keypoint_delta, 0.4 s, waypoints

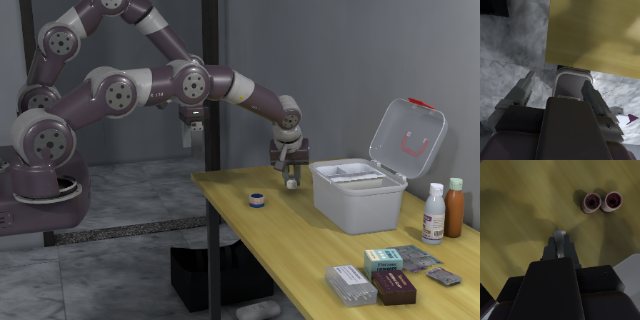R 133 501 1529, 13 89 45, 99 -6 -15, 17. L -134 447 1650, 0 100 0, 31 0 -95, 94. Camera 1255, 0 28 96, 100 1 0

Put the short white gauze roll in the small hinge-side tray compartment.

R512412472562490503542490477 L500500500500500500499500500
